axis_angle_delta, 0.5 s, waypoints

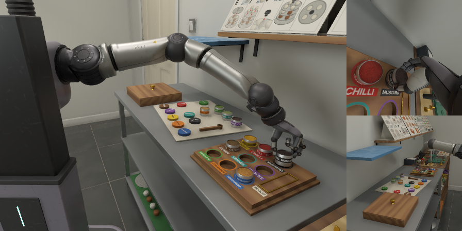R -44 -759 59, -12 1 -99, -5 -100 0, 39, tips 13 13 104, 20 65 105, 5 65 105, -8 35 48. Base. Camera -619 -427 416, 92 1 -38, 1 -100 0

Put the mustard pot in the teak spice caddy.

position: -0.3 0.0 -1.5; rotation: -0.19 -0.98 -0.03 7.2; gripper: 2.5; thumb: 0.0 1.1 -0.1; index: 0.0 -0.5 0.0; middle: 0.0 -0.6 -0.1; ring: 0.0 0.0 0.0
base: 0.0 0.0 0.1
